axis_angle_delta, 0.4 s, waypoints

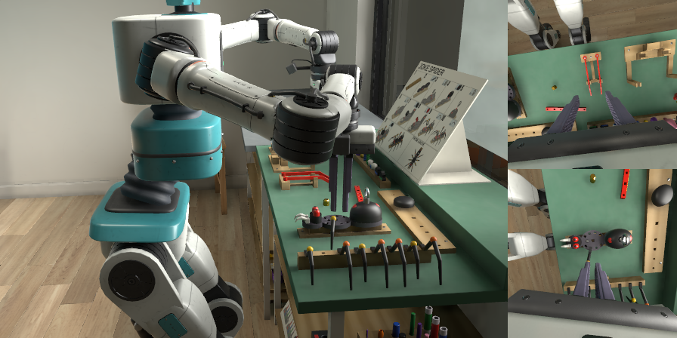R 381 -177 93, 0 0 -100, 98 -21 0, 12. L 410 192 137, 0 0 -100, -2 100 0, 64. Base. Camera 161 -1146 497, 4 95 -31, 100 -5 -2

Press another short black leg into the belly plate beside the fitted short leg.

right position: 1.7 -10.1 -1.3; rotation: 0.02 0.00 1.00 12.7; gripper: 2.2
left position: 0.0 0.0 0.0
base: 0.0 0.0 0.0
